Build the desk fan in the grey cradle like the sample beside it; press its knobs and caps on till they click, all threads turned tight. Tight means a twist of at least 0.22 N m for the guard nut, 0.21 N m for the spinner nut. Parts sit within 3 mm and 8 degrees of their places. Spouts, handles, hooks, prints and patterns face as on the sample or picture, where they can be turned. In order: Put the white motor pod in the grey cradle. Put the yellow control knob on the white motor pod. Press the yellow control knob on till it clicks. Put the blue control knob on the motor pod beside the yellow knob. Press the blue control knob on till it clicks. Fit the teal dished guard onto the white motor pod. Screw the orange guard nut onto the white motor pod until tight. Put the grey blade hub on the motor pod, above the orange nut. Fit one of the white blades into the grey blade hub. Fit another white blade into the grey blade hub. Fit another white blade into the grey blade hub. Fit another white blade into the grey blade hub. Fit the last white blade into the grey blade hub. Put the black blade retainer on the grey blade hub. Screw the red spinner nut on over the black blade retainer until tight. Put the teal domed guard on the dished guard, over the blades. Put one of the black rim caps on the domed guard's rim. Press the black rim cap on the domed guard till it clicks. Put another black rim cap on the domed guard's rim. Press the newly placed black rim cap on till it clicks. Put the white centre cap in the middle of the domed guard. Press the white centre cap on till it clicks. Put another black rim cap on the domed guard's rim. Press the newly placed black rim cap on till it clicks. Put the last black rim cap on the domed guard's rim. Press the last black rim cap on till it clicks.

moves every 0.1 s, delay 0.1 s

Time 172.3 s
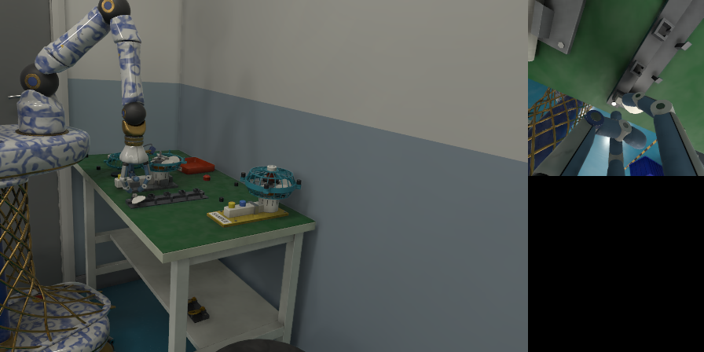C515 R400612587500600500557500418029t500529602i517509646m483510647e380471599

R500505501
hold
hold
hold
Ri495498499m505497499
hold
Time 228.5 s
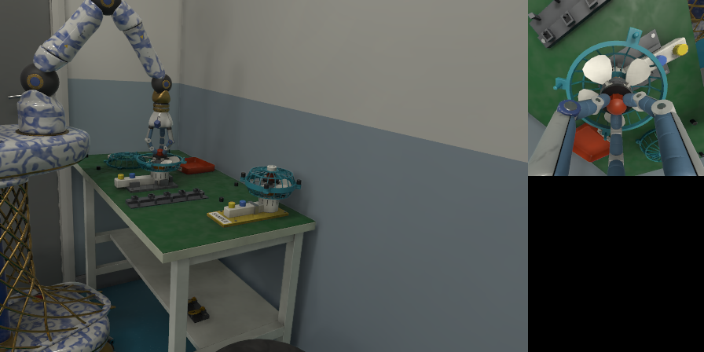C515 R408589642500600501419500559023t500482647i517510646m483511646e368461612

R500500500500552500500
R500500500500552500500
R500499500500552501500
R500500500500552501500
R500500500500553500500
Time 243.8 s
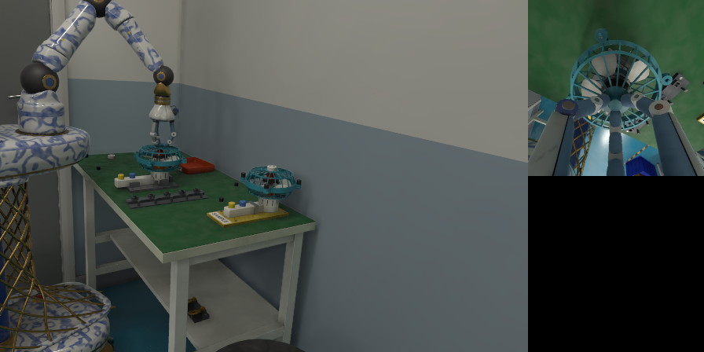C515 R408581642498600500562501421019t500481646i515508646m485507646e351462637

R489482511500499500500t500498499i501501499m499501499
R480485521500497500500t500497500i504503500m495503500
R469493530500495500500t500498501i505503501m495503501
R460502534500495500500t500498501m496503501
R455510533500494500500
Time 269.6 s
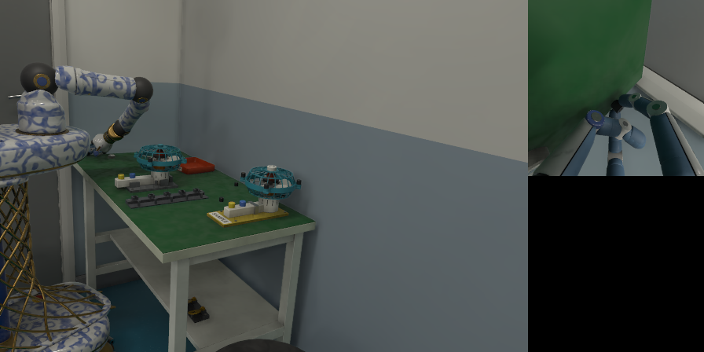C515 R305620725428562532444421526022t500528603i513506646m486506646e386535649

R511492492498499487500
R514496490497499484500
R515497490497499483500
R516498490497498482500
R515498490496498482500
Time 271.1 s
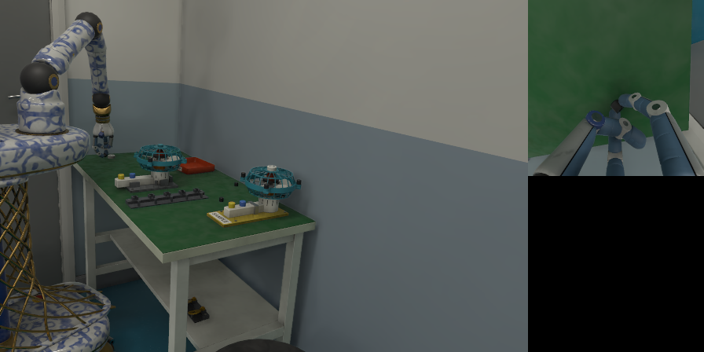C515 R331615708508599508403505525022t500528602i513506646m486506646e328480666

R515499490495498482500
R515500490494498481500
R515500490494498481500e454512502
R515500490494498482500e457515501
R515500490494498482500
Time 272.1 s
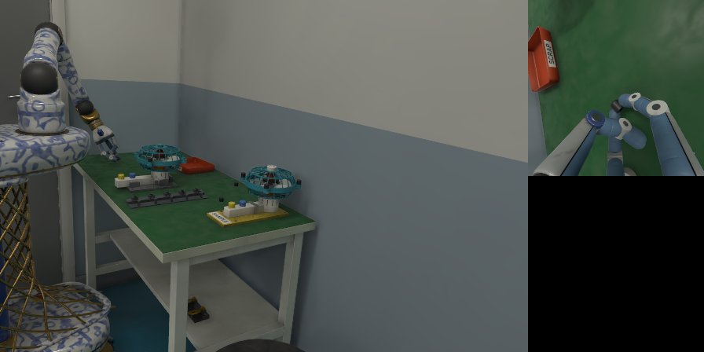C515 R347616698560579492422561513022t500528602i513506646m486506646e292494669

R500506499
hold
R500500500
hold
hold
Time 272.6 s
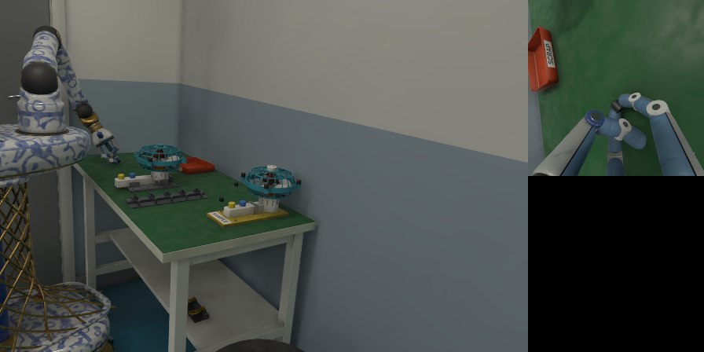C515 R347617698561579491422561512022t500528603i513506646m486506646e291496669

R500501500
R500503500
R500504500
R500504500
R500504500
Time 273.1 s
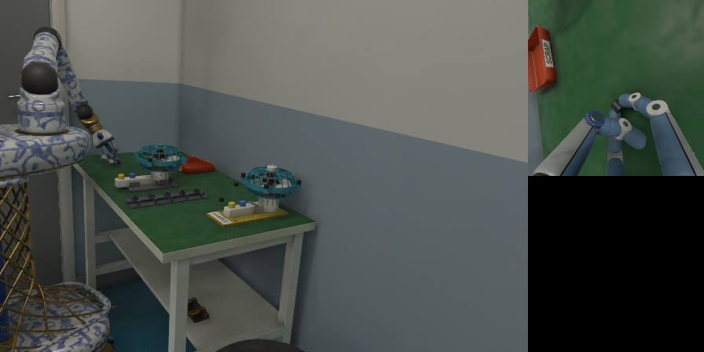C515 R347619698561579491422561512022t500528602i513506646m486506646e291497670

R500504500
hold
hold
R500500500
hold
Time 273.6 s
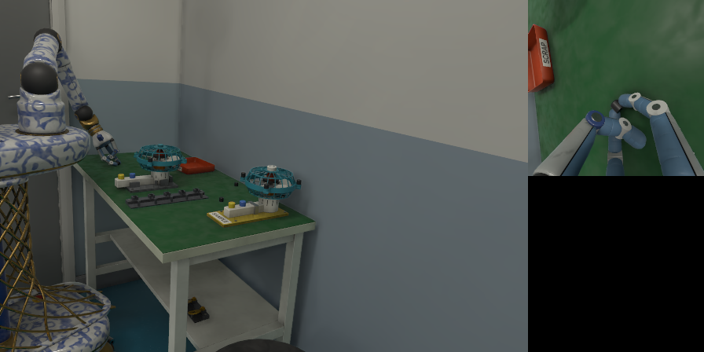C515 R347620698561579491422561512022t500528603i513506646m486506646e291498670

Rt500500498i504502500m496502500
hold
Ri504502499m496503499
Ri504503499m496503499
Rt500500501i505503500m496503499
Rt500500502m495503501
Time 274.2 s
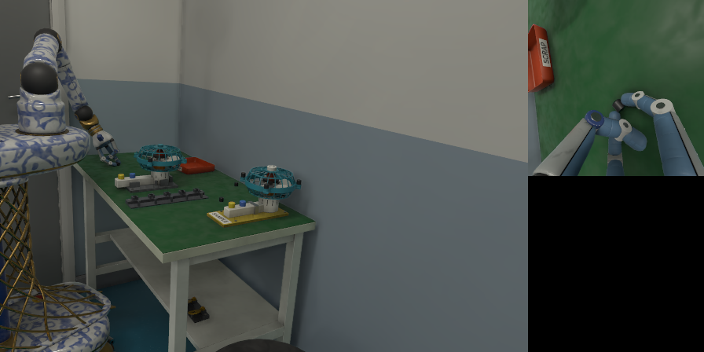C515 R347620698561579491422561512028t500528601i517508645m482508645e291498670

Ri505503502m493504503
Ri506504503
Ri505505502m494504502
Ri505506503m494505503
Rm495506503
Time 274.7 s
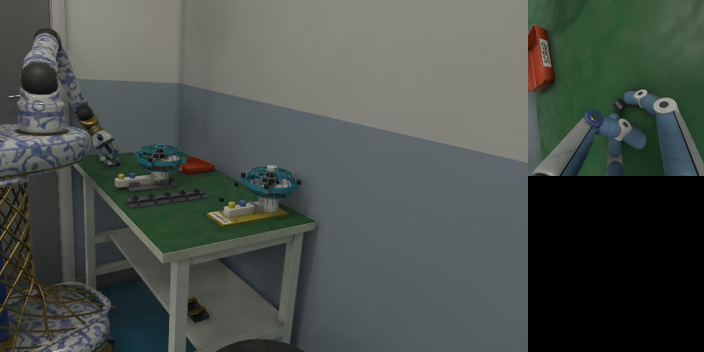C515 R347620698561579491422561512034t500528603i521509646m478509646e291498670

Ri505506503m496506503
Ri504507502m497507502
R500501500
R500493500
R500486500500500501500
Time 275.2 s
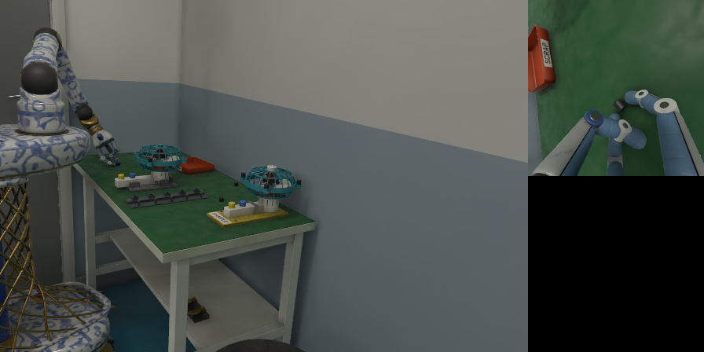C515 R347618698561579492422561513039t500528603i523514648m476514648e291497670

R501486499500500506500i498496499m502496499
R501491499501500512500i497495498m503496498
R501496500501500512500i497497499
hold
hold
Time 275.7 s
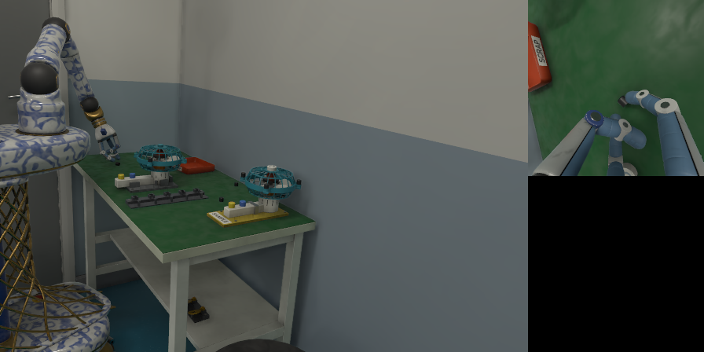C515 R347614698549587493414550513036t500528602i522512647m478512646e300488668

R500499500501500506500
R501498500501500511500
R501497499501500514500
R500497500502500516500
R501497500502500517500
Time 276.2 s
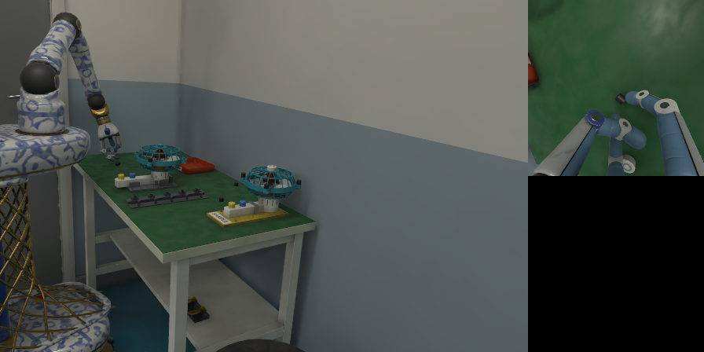C515 R346614698534594495407535514036t500528603i521512647m478512646e311482667

R501497500502501517500
R501497500502501517500
R500498500502500516500
R501498500502500512500
R501499500501500508500
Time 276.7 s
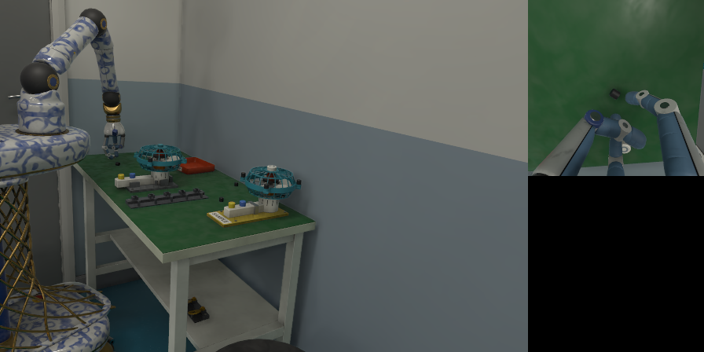C515 R346612698504600500401504516035t500528603i521512647m478512646e341477660

R500499500500500505500
hold
R500500500
hold
hold
R504499500
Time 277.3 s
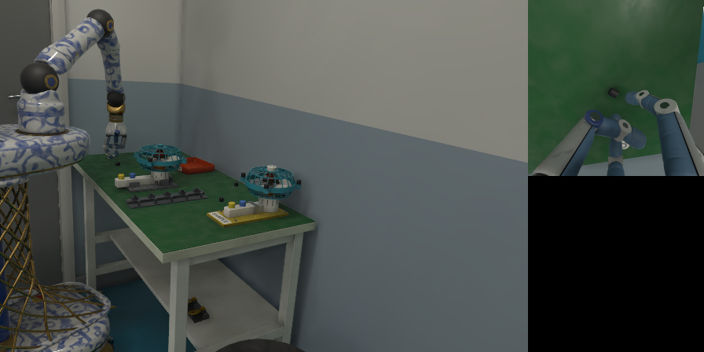C515 R346612698500600500401500516036t500528602i521512647m478512646e346478659

R507499499
R508499499500499500500
R506499500
hold
hold
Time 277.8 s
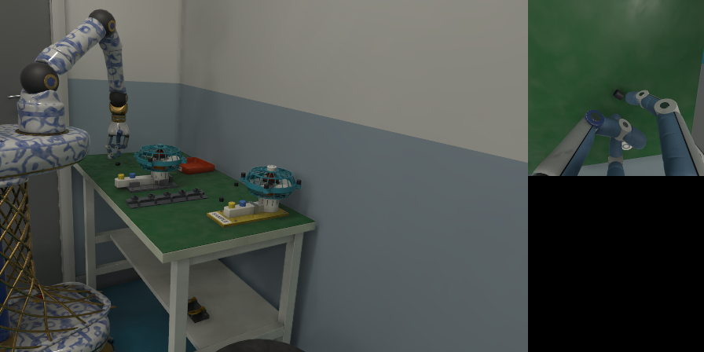C515 R349612698500600500401500515036t500528602i521512647m478512646e348478658

hold
hold
hold
hold
R501501499501500506500
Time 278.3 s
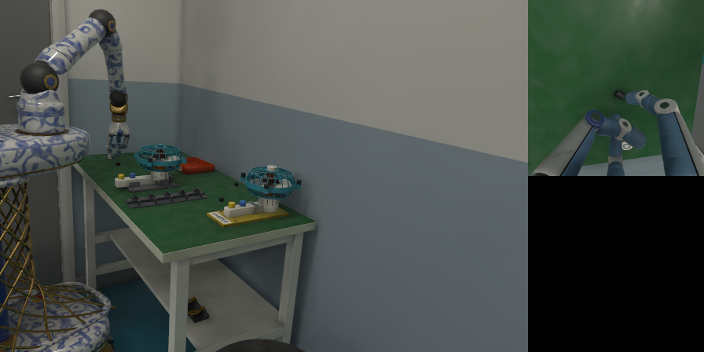C515 R349612698500600500401500515036t500528602i521512647m478512646e348478658

R502503499501500513500
R504504499502500517500
R503504500502500519500
R502503500502500519500
R502504499502499519500
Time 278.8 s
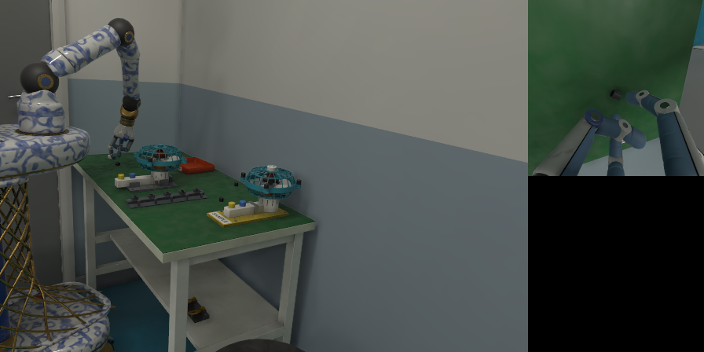C515 R349613698474597503405474515036t500528603i521512647m478512646e367484650

R502504499502499519500
R503504500503500520500
R503504500503500520500
R502505500502500519500
R502505499502500519500
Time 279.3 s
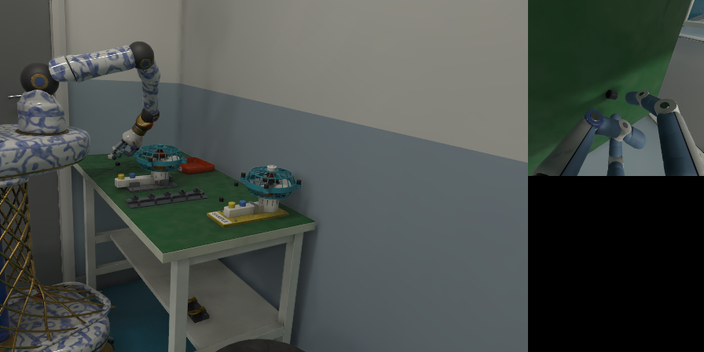C515 R350615698439579508422439511036t500528602i521512647m478512646e392507636

R502506499502500518500
R501509499502500515500
R500513500501500511500
R501514500500500506500
R500513500
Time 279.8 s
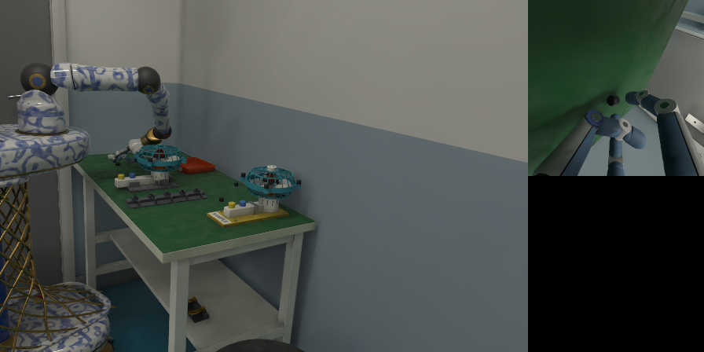C515 R350620697422562510439421509036t500528602i521512647m478512646e397526631

R500507500
R500502500
hold
hold
Ri496498501m504498501
Ri495497500
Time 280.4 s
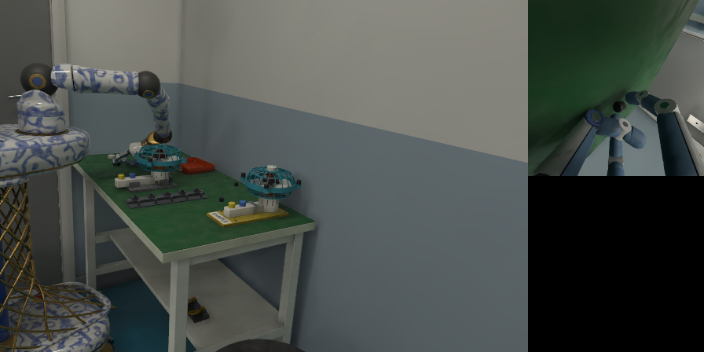C515 R350622697422562510439421509035t500528603i521512647m478512646e397528631

Ri494497499m505498500
Ri493496498m506497499
Ri493496498m507497498
Ri494496498m507496498
Ri493497498m507497498
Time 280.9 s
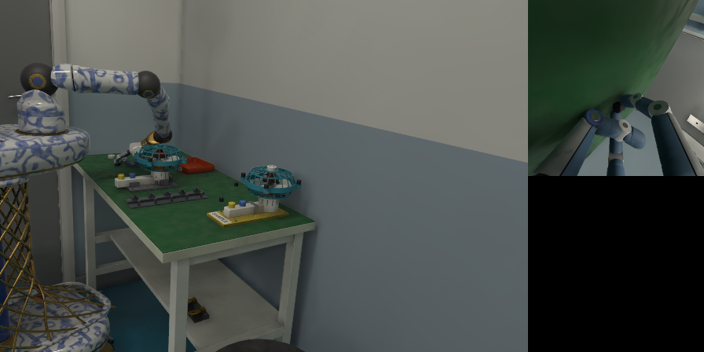C515 R350622697422562510439421509024t500528603i513507646m485508646e397528631

Ri493497498m507497498
hold
Rm507497497
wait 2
R500490500
R499482500500500499500
R498485500497501493500
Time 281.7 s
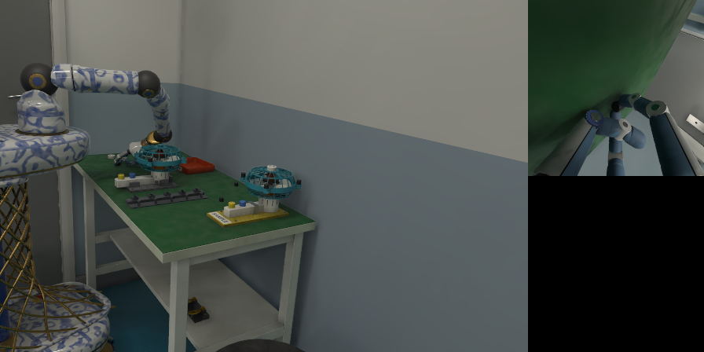C515 R350621697422562510439421509022t500528603i513505647m486507647e397526631

R498493500492502487500
R498496500490503484500
R498497500490503483500
R498497501491503482500
R497498501491503482500
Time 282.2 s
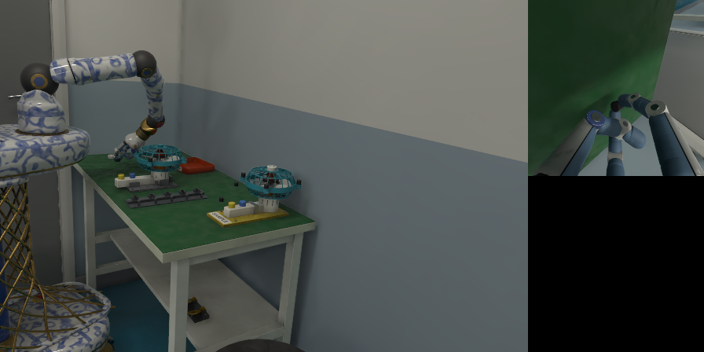C515 R350616697441581502422442523022t500528603i513505646m486506647e387505641

R497498500491504482500
R498498500492504482500
R498497501492504482500
R497497501492504482500
R497498501492504481500
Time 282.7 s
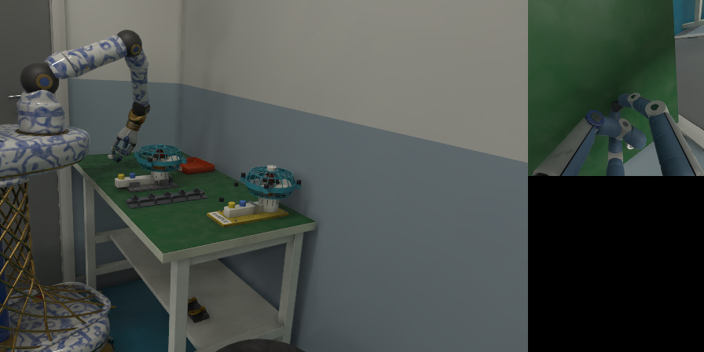C515 R349616698470595490410475537022t500528602i513505646m486506647e367490655

R497498500493504481500
R497498500493504481500
R497499500493504481500
R497499501494504481500
R497498501495504481500
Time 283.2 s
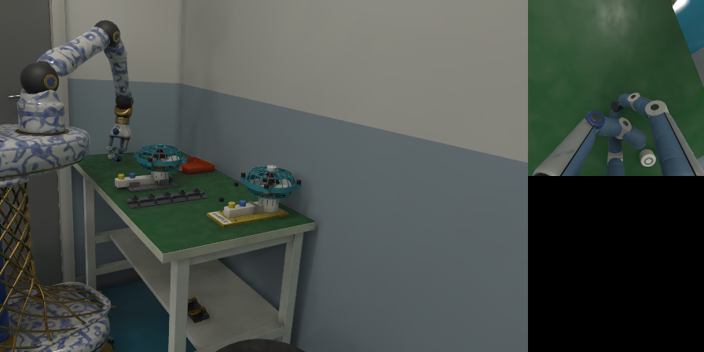C515 R348615697502597478412512545022t500528602i513505646m486506647e343486666

R498498501495504481500e452506513
R498499501495504480500
R497500501496504480500
R497501500496504481500
R497502500496504482500
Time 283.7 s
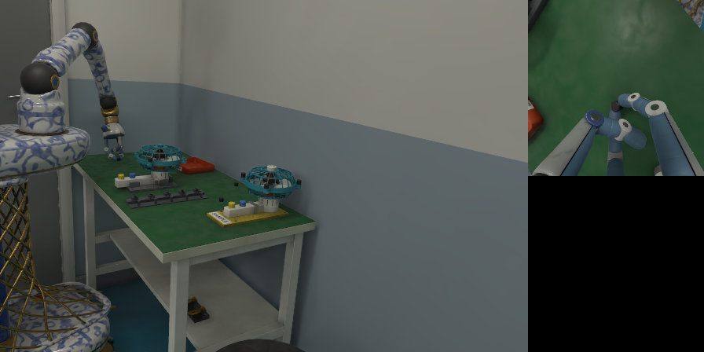C515 R348614698534588467426546549022t500528602i513505646m486506647e320492673

R498503500497503484500
R499507500499501490500
R499510500500500496500
R500507499
hold
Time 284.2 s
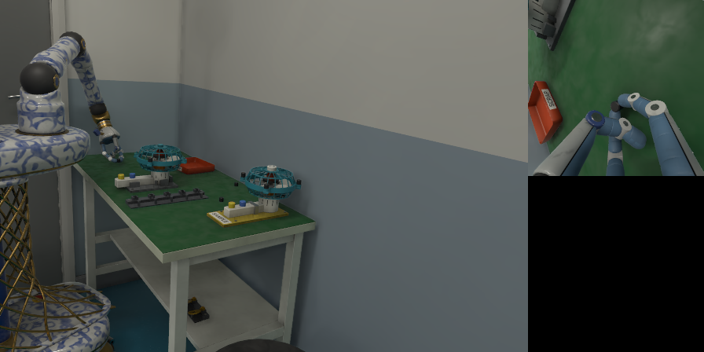C515 R347617698548579462439561550022t500528602i513505646m486506647e311500676

hold
hold
hold
R500502500
R500503500499500501500
R500504500
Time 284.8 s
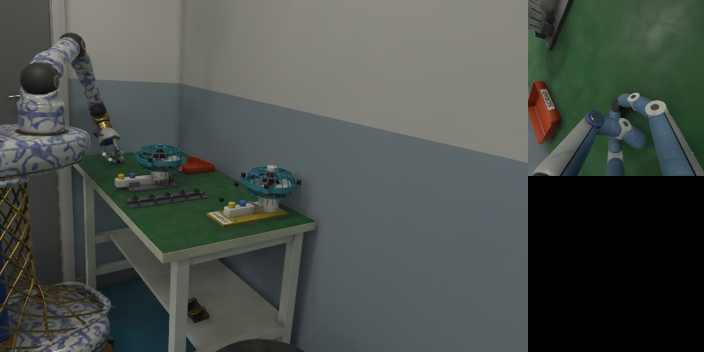C515 R347618698548579463438561550022t500528603i513505646m486506647e311500676

R500504500500500500500
R500504500
R500503500
R500502500
hold
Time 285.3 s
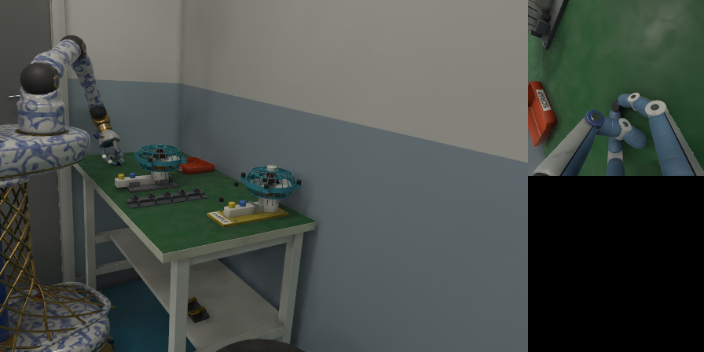C515 R347620698548579462438561549022t500528602i513505646m486506647e312502677

hold
Ri504502499m496502499
Rt500500498
Ri504503499m496503499
Rt500499498i504503499m496503499
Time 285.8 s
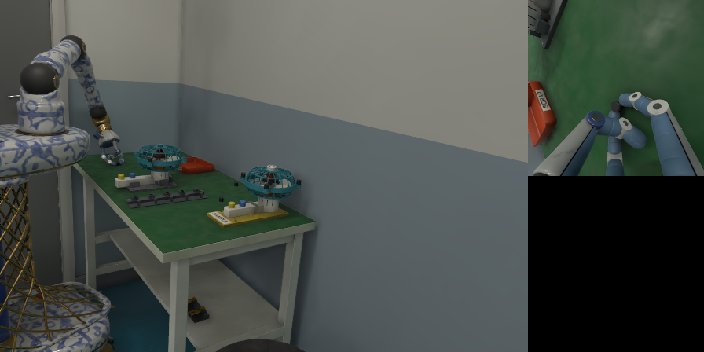C515 R347620698548579462438561549025t500528602i515506646m484506645e312503677

Ri506504501m495504500
Ri507504502m493505502
Rt500501501i509505503m491506503
Rt500501502i509506503m493506503
Rt500501502i508507503
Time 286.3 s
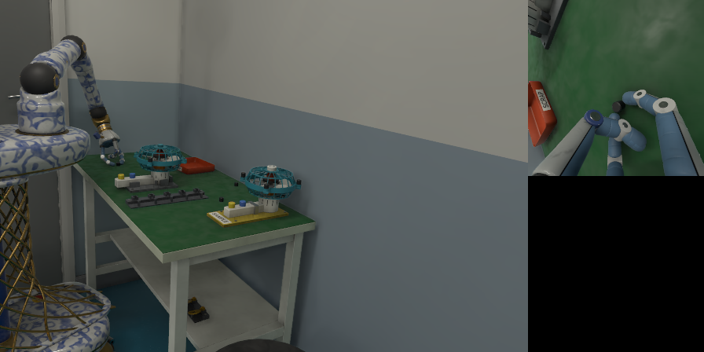C515 R347620698548579462438561549032t500528600i521508645m479509645e312502677

Ri507508502m497505502
Rm498504502
Ri504509502m500503502
R500501500
R500493499
R500486499501500501500
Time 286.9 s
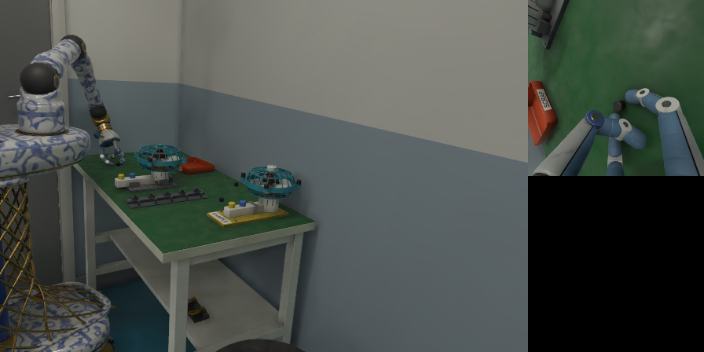C515 R347618698548579462438561549038t500529602i525514647m478512647e312501676

R501485500504500505500i497496500m500499500
R501490500507500509500i496494499
R501495499506500509500i496496499m500500499
R500499499503500505500
R500500500
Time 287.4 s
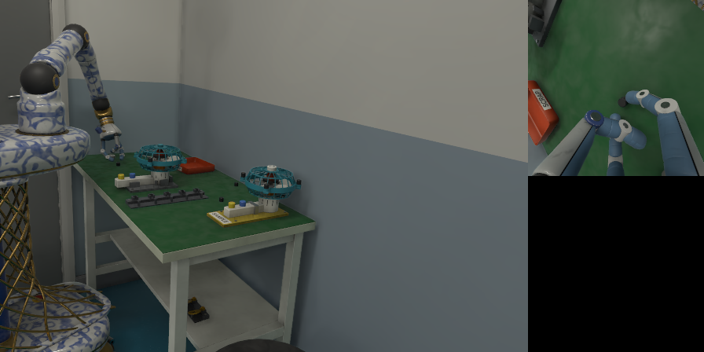C515 R347614698539587470432549554036t500529602i522512647m478512646e317491672

hold
Rm500500501
hold
R500499500502500503500
R500498500506500508500m501500500
R501497499508500511500
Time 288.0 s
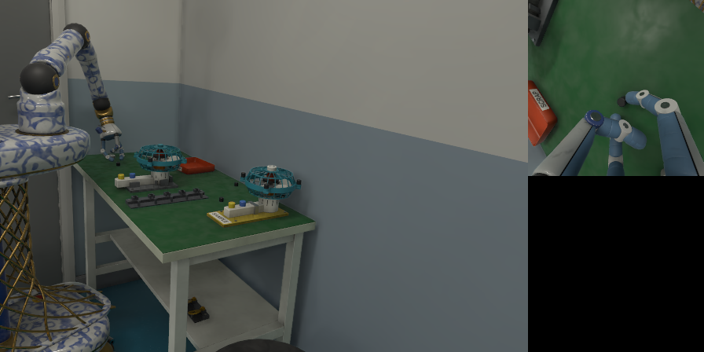C515 R347614698536589472430546555036t500529602i522512647m478512647e320489671

R501497499509500513500
R501497499510500514500
R501497499510500514500
R501497499509500513500
R501497500509501513500
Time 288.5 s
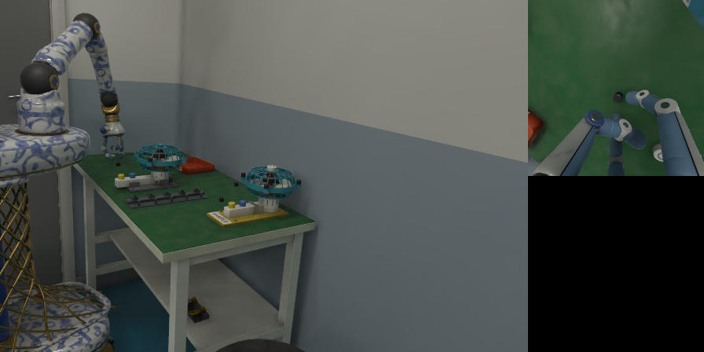C515 R347613698514599490423517561036t500529602i522512647m479512647e335480664

R500497500508501511500
R501498499505500508500
R501499500503500504500
hold
hold
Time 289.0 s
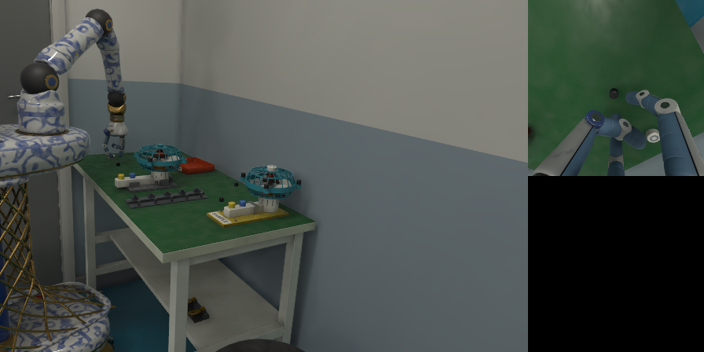C515 R347612698500600500422500563036t500529602i522512647m479512647e345478659

hold
Rt500481527i496498500m504498500
Rt500450544i498499500m501499500
Rt500455536i499500500
Rt500469516
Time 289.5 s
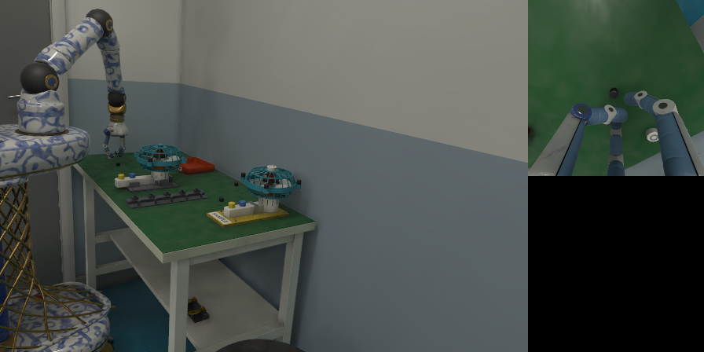C515 R347612698500600500422500563022t500489643i520511647m480511647e345478659

Rt500488504
hold
R500501499
R501510498
R503519498
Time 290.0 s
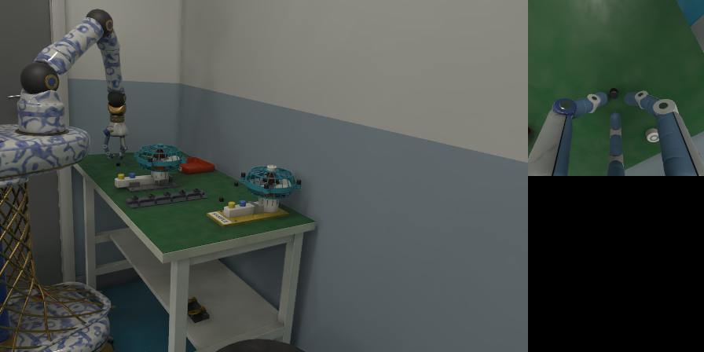C515 R347613698500600501422500563030t500477647i520512647m480511647e345478659

R503519499
R501514499
hold
hold
R500500500
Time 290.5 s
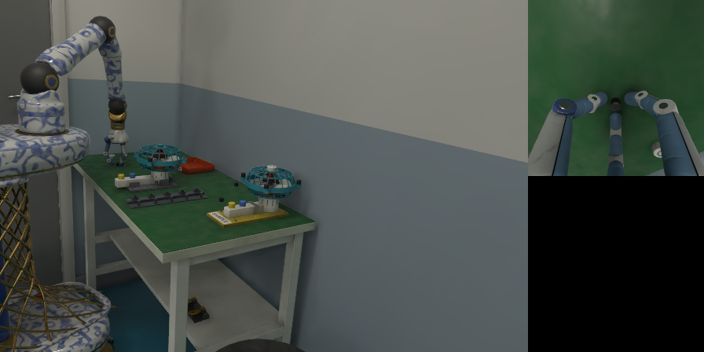C515 R348620698500600500422500563030t500477647i520512647m480511647e346483663

hold
Rt500503500i498498500m503498500
Rt500505500i496497500m505497500
Rt500505500i496497500m505497500
Rt500505500i495498500m506497500
Rt500505500i495498500m506497500
Rt500505500i495498500m506497500
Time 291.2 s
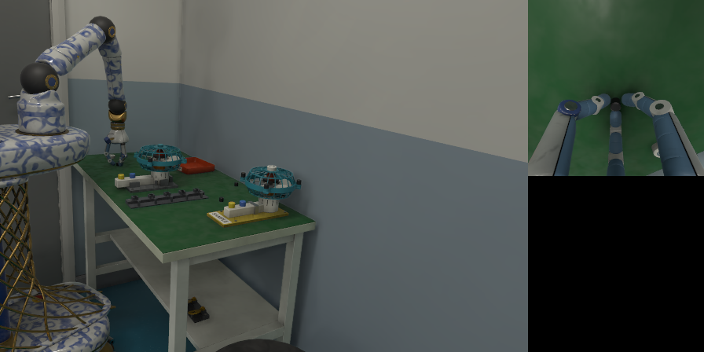C515 R348620698500600500422500563017t500483647i515509647m486508647e346483663

Rt500505500i495497500m506497499
Rt500502499i497498499m504498498
Rt500505497i493496496m508495495
Rt500508495i489493493m512493492
Rt500509495
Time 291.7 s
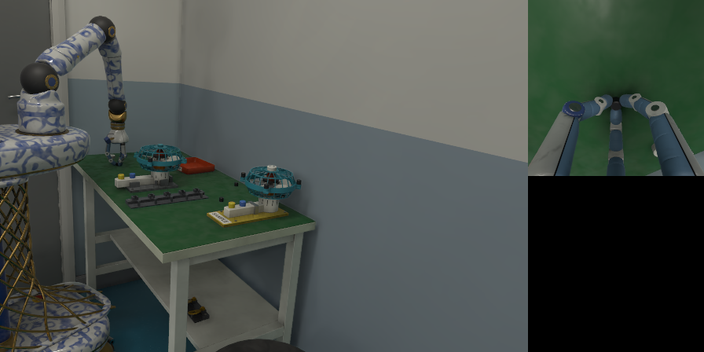C515 R348620698500600500422500563012t500486647i513507647m489507647e346483663

hold
Rm510494494
hold
Ri489494493
R500498500
